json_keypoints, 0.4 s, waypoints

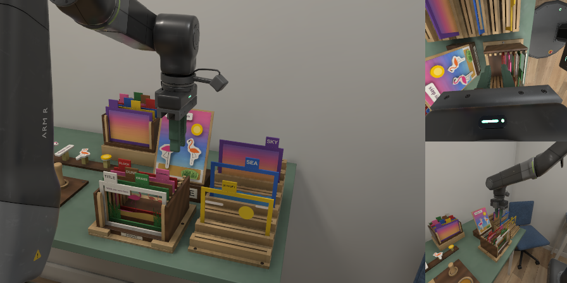R 535 -58 200, 0 1 -100, -100 5 0, 22. Camera -144 -274 518, 90 18 -40, 22 -97 4
{"arm": {"points": [535.0, -59.2, 319.9, 555.9, -59.4, 199.8, 514.0, -57.4, 199.9]}}

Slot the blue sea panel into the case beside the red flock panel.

{"arm": {"points": [555.9, -201.7, 319.2, 576.6, -202.7, 199.1, 534.6, -200.7, 199.2]}}
